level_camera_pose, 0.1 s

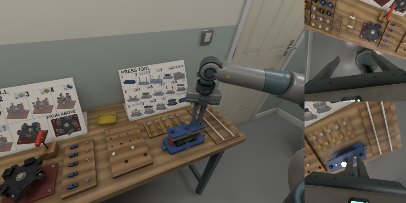R 203 466 463, 0 100 0, 99 0 -17, 14. L -502 294 65, 0 100 0, 68 0 74, 128. Base. Camera 1419, 0 61 79, 100 0 0
R551617366500600500599500483014 L375573266500600500568500574128 B500500500

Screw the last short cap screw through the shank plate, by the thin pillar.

R551619366500600500592500539014
